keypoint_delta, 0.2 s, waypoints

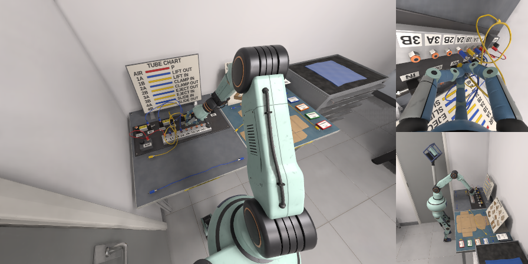R -64 603 525, -71 70 -7, -70 -71 -6, 0, tips 0 -3 140, 10 2 144, -10 2 144. Base. Head -20 53. Camera 709, 0 80 60, 100 0 0

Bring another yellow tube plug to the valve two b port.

R501503499520521502478478499t500518487i467484470m534484469
